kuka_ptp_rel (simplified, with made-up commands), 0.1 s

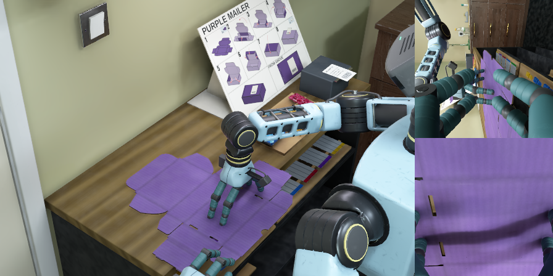R joints 63 9 -74 83 63 -97 -26, 455 19 808, 0 0 -100, -7 100 0, 112, tips 19 -77 124, 19 77 124, -19 77 124, -19 -77 124. L joints -29 38 21 110 122 -88 -90, 313 232 861, 9 -98 -18, -2 18 -98, 20, tips 19 18 131, 19 -18 131, -19 -18 131, -19 18 131. Torso joints 632. Base. Camera -275 907 1879, 54 -58 -61, -73 -69 1

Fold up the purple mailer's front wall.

R: PTP_REL {A1 -0.03, A2 0.01, A3 -0.03, A4 -0.01, A5 -0.03, A6 0.05, A7 -0.01}
R: SET_thumb({thumb_x 0.2, thumb_y -1.5, thumb_z -0.9})
L: PTP_REL {A1 0.50, A2 -0.56, A3 -1.03, A4 -1.51, A5 -0.25, A6 -0.29, A7 -1.50}
L: GRIP(20.3)
